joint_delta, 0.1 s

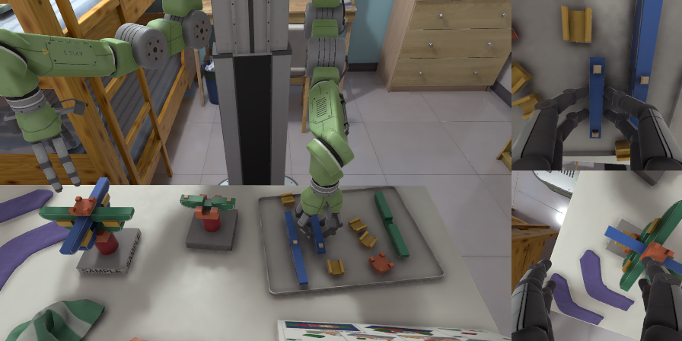R joints 35 -6 87 33 118 151 60, 448 -455 226, 0 0 -100, 92 39 0, 126, tips 18 -74 147, 18 74 147, -18 74 147, -18 -74 147. L joints -9 -4 71 19 148 102 -113, 535 123 33, 1 0 -100, -2 -100 0, 20, tips 19 17 147, 18 -19 147, -18 -18 147, -18 19 147. Torso joints 721. Base. Camera 1000 -44 688, -73 3 -69, 6 100 -3

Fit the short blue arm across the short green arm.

R500501499500500500500500i500500500m500500500 L500505497497499501500480t500485494i500521492m500522491r500479492 B500500500
